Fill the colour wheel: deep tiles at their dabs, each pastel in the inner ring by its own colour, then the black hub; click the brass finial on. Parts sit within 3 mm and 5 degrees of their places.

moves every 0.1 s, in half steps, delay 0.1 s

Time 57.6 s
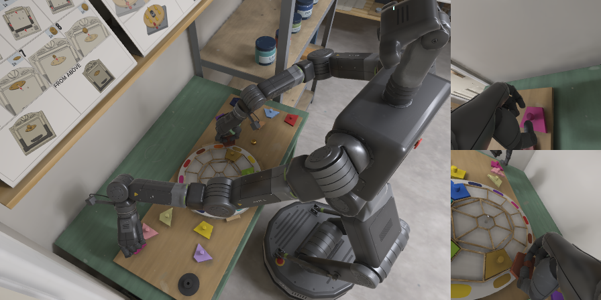C555 R483744429501600501403501474002t518534606i518557608m507545563r490541557l479540551e573694476 L407753334500600500491500600015t518474606i517432608m506457574r490460566l479461559e484705351

R413518460499464504500r500502499l500501500e426476402
R441528474499476504500
R469532486500486503500
R490528496
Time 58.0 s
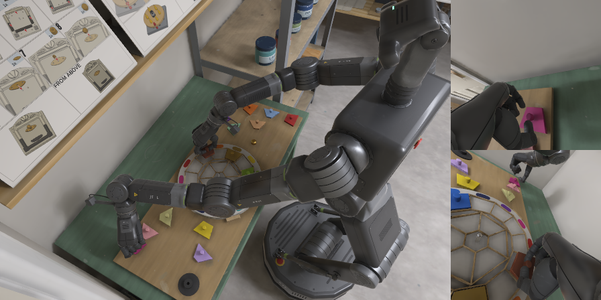C555 R464747420501600500414501450002t518534606i518557608m507545562r490543556l478542551e558688458 L406753333500600500491500600015t518474606i517432608m506457574r490460566l479461559e484705351

R500518500
hold
R503500500
hold
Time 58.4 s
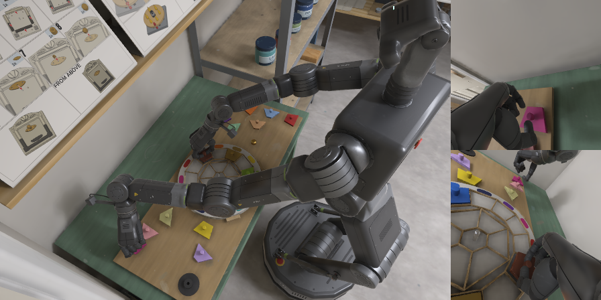C555 R463752419500600500415500448002t518534606i518557608m507545562r490543556l478542551e556690453 L407753334500600500491500600015t518474606i517432608m506457574r490460566l479461559e484705351

hold
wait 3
R506498500
hold
hold
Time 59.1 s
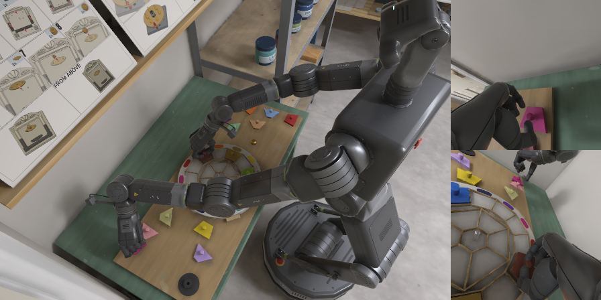C555 R463752419500600500415500448002t518534606i518557608m507545562r490543556l478542551e556690453 L407753334500600500491500600015t518474606i517432608m506457574r490460566l479461559e484705351

R504496501
hold
hold
R504498499 L504504501
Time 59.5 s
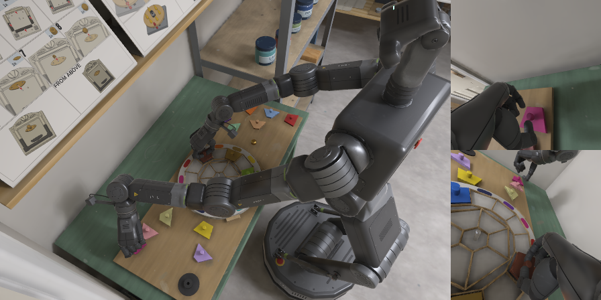C555 R463752419500600500415500448002t518534606i518557608m507545562r490543556l478542551e557690454 L407753334500600500491500600015t518474606i517432608m506457574r490460566l479461559e484705351

R503500497500498500500 L507510501
R503506497 L507518501
R504510499 L506520500
R504510499t500504498i502492495 L503516500
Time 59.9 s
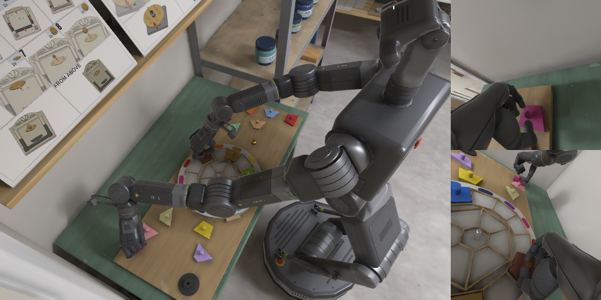C555 R463753419500600500415500447002t518534606i518557608m507545562r490543556l478542551e556690453 L407756334500600500491500600015t518474606i517432608m506457574r490460566l479461559e484705351

R503506500 L503510500
R503502500 L503502500
hold
hold
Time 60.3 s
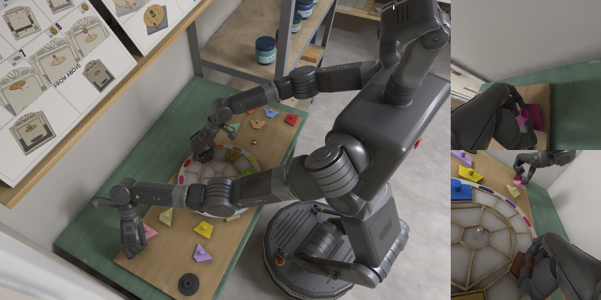C555 R463754419500600500415500447002t518534606i519556608m507545562r490543556l478542551e556691452 L407758334500600500491500600015t518474606i517432608m506457574r490460566l479461559e484705351

Ri500494497 Lt500498500i501502500
Rt500501499i500498499 Lt500495500i501505500
Rt500499500i501500500
Ri500501500 Li500505500
Rt500498500i500501500 Lt500498500i500505500
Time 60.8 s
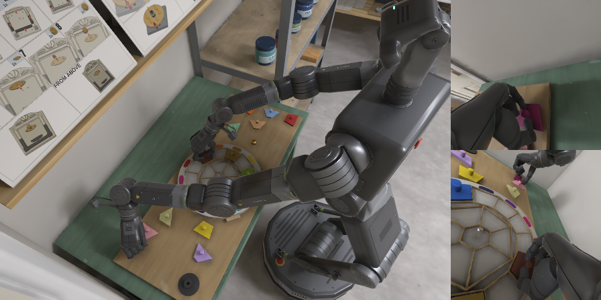C555 R463754419500600500415500447004t518533606i519558608m507545562r490543556l478542551e556691452 L407758334500600500491500600008t518470606i518437608m506457574r490460566l479461559e484705351

Rt500497500i500502499 Li500505500
Rt500494501i500506499m500500501r500499501l500500501 Lt500498500i501505500
Rt499492501i499510500m500499505r500498504l500498504 Lt500497500i501505500
Rt499496500i498508501m500498507r500499503l500499503 Lt500500499i500501499
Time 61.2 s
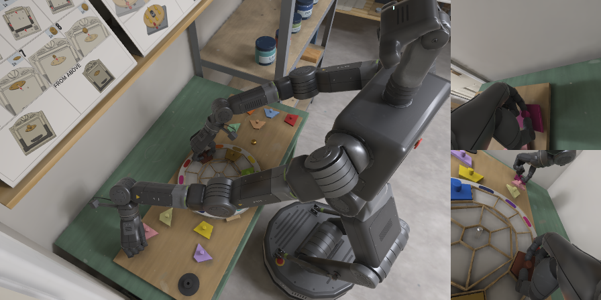C555 R463754419500600500415500447009t518529607i519560607m507545562r490543556l478542551e556691452 L407758334500600500490500600004t518468607i518441608m506457574r490460566l479461559e484705351

Ri499504500m500498508r500499506l501498505 Lt500498498i500503497m500500499r500500499
Ri499501500m500500506r500499505l500500503 Lt501495497i501505496m500500497r500500497l501500497
Rt500501499m500500505r500500504l500500503
R503494500t500501500r500500502l500500502 Lt500495498i501506498m500500497r500500497
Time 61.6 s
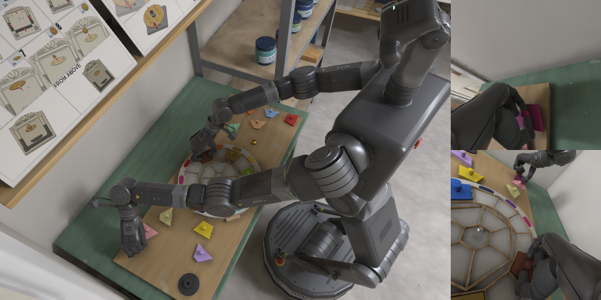C555 R463754419500600500415500447015t517525607i517568607m507543572r490541563l478540557e556691452 L407759334500600500490500600002t518467606i519443607m506457572r490460564l479461558e484705351

R503486500r500500502 L504486501t500495498m500500497r500500497l501500498
R504474501 L504472501m500500497l500500498
R506460500l501500501 L507452504500510500500i501507497m500500497r500500497l500500498
R506452503r500500501 L511438511500522500500m500500497r500500497l500500498
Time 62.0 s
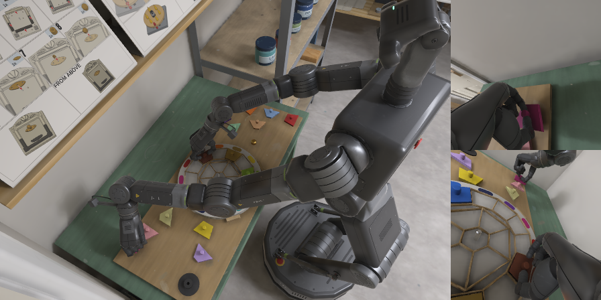C555 R463752419500600500415500447014t517526607i517568608m507543574r490541565l478540558e556691453 L407757334500600500491500600002t518466606i518443608m507457569r490460561l479461555e484705351

R511462511499510501500 L520436523500544500500
R521480524500522500500l500499501 L527444533501564501500m500500497r500499498l500499498
R539494548500542500500e533496568 L534464540500578500500
R553496571500560500500 L534484543500584500500e558560454
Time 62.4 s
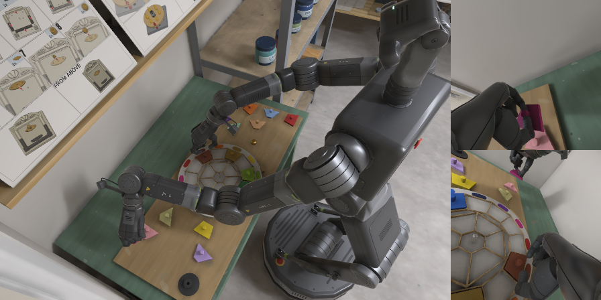C555 R465746422500600500410500456014t517526607i517568608m507543574r490541566l479539559e558689459 L411744339500600500524500597002t518466606i518443608m507457565r490460558l479460553e491714349

R564498588500574500500 L534496543500584500500m500499498r499499499l500499499e556550445
R569500590499580499500 L534498543500584500500
R569498590499582499500 L534498543500586500500
R567500591500582500500 L532498541500586500500m500499499r500499499l500499499
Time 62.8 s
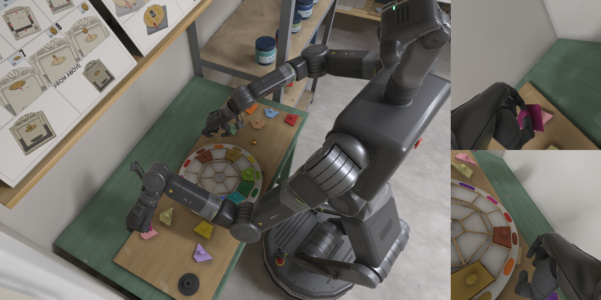C555 R477746439500600500400500504014t517526607i517568608m507543574r490541566l478539560e569689476 L417744348500600500574500568002t518466606i518443608m507456563r490459557l478459551e502725339

R567498594500584500500 L532496541500586500500
R569500592500582500500 L531496543501584501500
R570500594499582499500e534514520 L532498544503584500500
R570500594500584497500e530510516 L532498544501586499500
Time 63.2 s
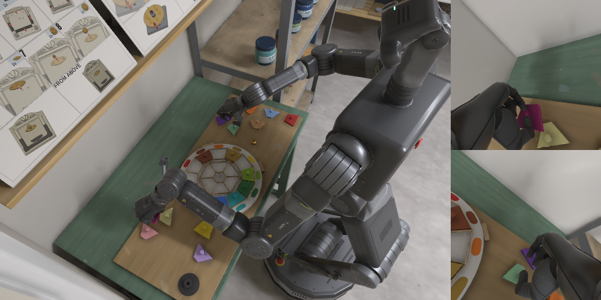C555 R490745457499600500417499556014t517526607i517568608m507543574r490541566l478539560e580693483 L423744356500600499599501515002t518466606i518443608m507455562r490458556l478458551e510729328

R569498595500584497500e524510510 L531498543501584499500
R567500591500582497500e521512507 L529496541501584499500
R563508584500574497500e520512506 L532496541503584500500
R557512575500566497500e514512503 L532496544503586500500
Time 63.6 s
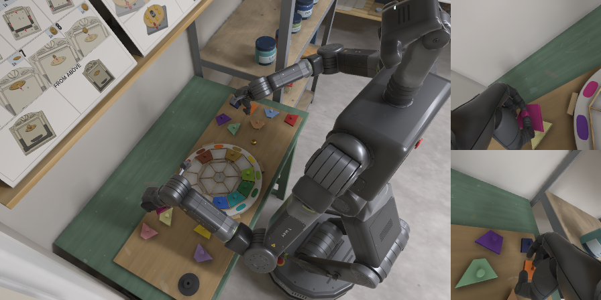C555 R503746476499600500460500592014t517526607i517568608m507543574r490541566l478539560e586695486 L429744365500600499591499458002t518466606i518443608m507455562r490458556l478458551e512727318

R543522556500550497500 L531498543503584500500
R528532537500532497500 L531498543501584499500
R514530517500516500500 L531496543501584499500
R506524506 L531496543501586499500
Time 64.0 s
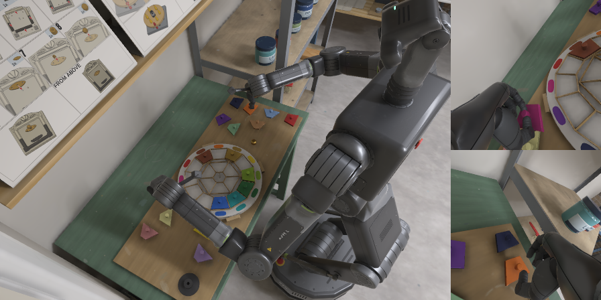C555 R511750486500600500489500599014t517526607i517568608m507543574r490541566l478539560e589698486 L436744374500600499552500415002t518466606i518443608m507455562r490458556l478458551e508722313

L531496543501586499500
L531496543500584500500
R503498500 L531496543500584500500
L531496543500584500500e454478556
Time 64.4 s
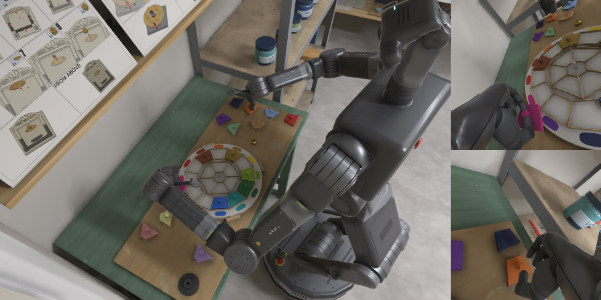C555 R511753486500600500491500600014t517526607i517568608m507543574r490541566l478539560e589700485 L442744382499600500497500400002t518466606i518443608m507455562r490458556l478458551e499716315

L531496543501584499500
L532498544501586499500
L531504540500578500500e460474559
L527510536500568500500e464472549
